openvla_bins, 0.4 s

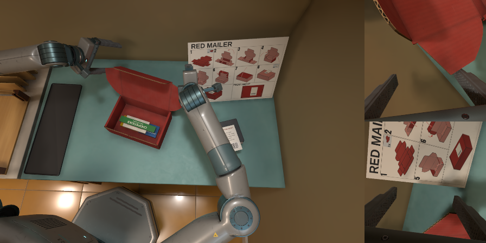R 28 -162 857, -2 -37 93, 9 92 37, 115. L -300 -271 899, 43 -22 87, -54 71 45, 115. Base. Camera 1759, 0 -35 -94

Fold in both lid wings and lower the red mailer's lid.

106 150 107 128 128 128 228 128 157 104 128 128 128 228 128 128 128
